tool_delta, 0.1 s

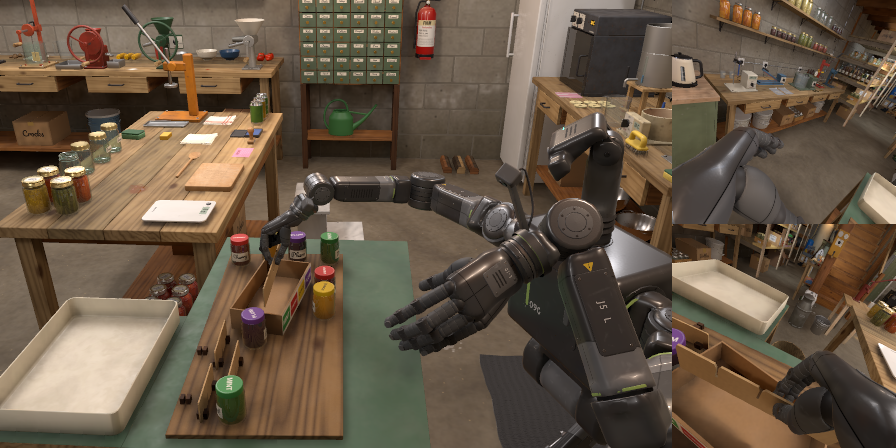R -164 745 1326, -7 97 -25, -100 -5 5, 0, tips 15 41 124, 23 54 125, 6 54 126, -10 43 56, -22 42 51. L 100 425 638, -73 59 34, 46 5 89, 96, tips 15 12 123, 21 -106 124, 4 -106 125, -13 -107 122, -28 -104 102. Base. Camera 871, 0 43 90, 100 0 0

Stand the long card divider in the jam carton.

R498502513500501498500t502515494i499494498m500493496r500499500l500500500 L500500500500500500500 B500500500
